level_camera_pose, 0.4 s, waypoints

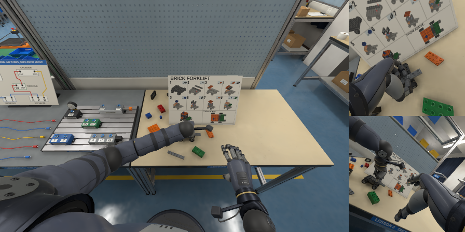R 203 543 219, 0 77 64, 0 -64 77, 96, tips 15 -12 123, 21 106 124, 4 106 125, -13 107 122, -28 104 102. L 100 669 428, 17 98 -4, -5 -3 -100, 4, tips 18 -33 106, 18 -59 108, 6 -45 62, -10 -42 56, -22 -42 51. Base. Head 15 50. Camera 1509, 0 76 65, 100 0 0
R551636305500577564500436577096t500500500i500500500m500500500r500500500l500500500 L525667357517598496495497400004t500500500i500500500m500500500r500500500l500500500 B500500500 E500500

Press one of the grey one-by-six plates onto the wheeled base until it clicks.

R551636305499577564500436577096 L525668357518598496495497400000t501494497i501506496
